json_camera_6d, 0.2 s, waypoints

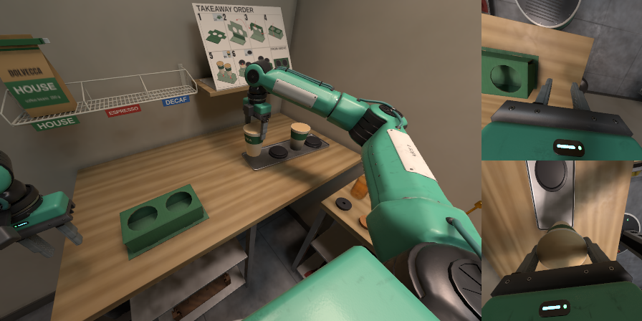R 57 -116 677, 0 78 63, 55 53 -65, 87. L -392 185 376, 2 81 59, -85 33 -42, 39. Base. Camera 516, 0 -77 -63
{"right": {"position": [0.057, -0.116, 0.677], "rotation": [0.837, -0.346, 0.424, 0.547, 0.526, -0.651], "gripper": 0.087}, "left": {"position": [-0.392, 0.185, 0.376], "rotation": [0.533, 0.492, -0.688, -0.846, 0.331, -0.418], "gripper": 0.039}, "base": [0.000, 0.000, 0.000]}

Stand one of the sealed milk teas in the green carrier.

{"right": {"position": [0.021, -0.109, 0.641], "rotation": [0.837, -0.345, 0.425, 0.548, 0.527, -0.650], "gripper": 0.084}, "left": {"position": [-0.393, 0.185, 0.376], "rotation": [0.533, 0.492, -0.689, -0.846, 0.332, -0.418], "gripper": 0.039}, "base": [0.000, 0.000, 0.000]}
